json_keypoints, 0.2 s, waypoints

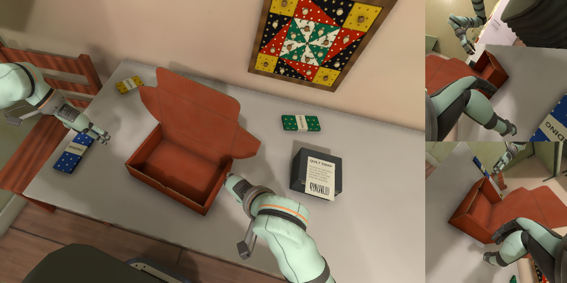R 413 -171 118, 29 -8 -95, 48 88 7, 27, tips 12 20 105, 18 59 105, 3 59 105. L 412 256 93, 16 -1 -99, -2 100 -1, 72, tips 12 3 104, 18 -82 105, 3 -82 105. Base. Camera 189 -165 659, 52 16 -84, 39 -92 6
{"right": {"points": [378.2, -161.7, 232.4, 401.9, -191.7, 116.2, 424.2, -150.8, 119.6], "thumb": [12.2, 19.6, 104.7], "index": [17.7, 58.8, 105.2], "middle": [3.4, 59.0, 105.4]}, "left": {"points": [393.1, 256.9, 211.4, 411.2, 301.9, 92.4, 413.2, 209.9, 93.5], "thumb": [12.4, 3.0, 104.4], "index": [17.7, -81.6, 105.5], "middle": [3.3, -81.6, 105.4]}, "base": [0.0, 0.0, 0.000]}

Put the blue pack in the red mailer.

{"right": {"points": [375.1, -183.3, 233.4, 390.2, -210.4, 115.3, 417.5, -173.7, 119.3], "thumb": [11.9, 20.1, 104.0], "index": [17.7, 59.5, 105.1], "middle": [3.5, 59.0, 105.4]}, "left": {"points": [379.7, 298.2, 182.9, 395.7, 344.1, 63.7, 398.3, 251.4, 64.5], "thumb": [12.6, 2.2, 104.2], "index": [17.8, -81.7, 105.4], "middle": [3.3, -81.2, 105.3]}, "base": [-0.3, 0.0, 0.000]}
